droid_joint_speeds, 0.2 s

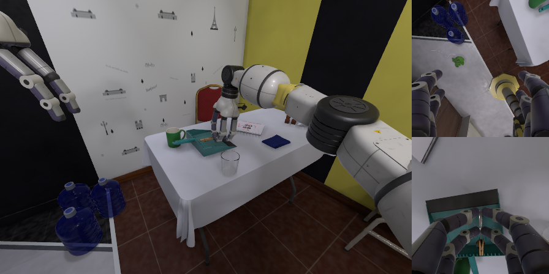R joints 106 7 -97 33 -73 91 13, 988 -169 53, 6 12 -99, -97 -23 -9, 3, tips 30 -14 234, 29 15 234, -29 13 234, -29 -13 234. L joints 152 42 -123 84 129 -105 121, 647 446 346, 0 0 -100, -6 -100 0, 202, tips 29 117 235, 29 -117 235, -29 -117 235, -29 117 235. Torso joints 344. Camera 185 -9 484, 88 -8 -47, -9 -100 0

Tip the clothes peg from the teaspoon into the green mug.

[0.07, 0.14, 0.02, 0.26, 0.03, -0.02, 0.41, 1.00, 0.000, 0.000, 0.000, 0.000, 0.000, 0.000, 0.000, 0.000, 0.000, 0.000, 0.000, 0.000, 0.00, 0.00, 0.00, 0.00, 0.00, 0.00, 0.00, 0.00, 0.000, 0.000, 0.000, 0.000, 0.000, 0.000, 0.000, 0.000, 0.000, 0.000, 0.000, 0.000, 0.000]
